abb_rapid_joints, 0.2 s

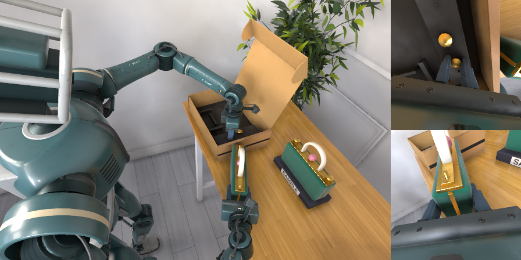R joints 43 48 -66 96 -51 27 -77, 494 -68 53, 31 90 -30, 94 -33 0, 52. L joints 94 31 -108 78 -83 75 25, 544 174 66, 1 0 -100, -36 -93 0, 21. Torso joints 487. Base. Camera 285 -415 777, 12 67 -73, 98 -21 -2
T_ROB_R: MoveAbsJ [43.2,48.2,-66.3,96.2,-50.9,26.9,-76.6], vmax, fine, tool0;
T_ROB_R: g_MoveTo 51.8;
T_ROB_L: MoveAbsJ [94.3,30.7,-107.8,78.2,-83.2,75.2,25.3], vmax, fine, tool0;
T_ROB_L: g_MoveTo 20.7;
Set_torso [486.8];
Set_base [0.0,0.0,0.0];

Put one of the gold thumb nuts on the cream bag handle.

T_ROB_R: MoveAbsJ [42.8,48.1,-66.4,96.1,-50.8,27.2,-77.0], vmax, fine, tool0;
T_ROB_R: g_MoveTo 41.9;
T_ROB_L: MoveAbsJ [95.3,30.9,-107.3,78.5,-82.7,76.2,25.3], vmax, fine, tool0;
T_ROB_L: g_MoveTo 0.0;
Set_base [-0.1,0.0,0.0];
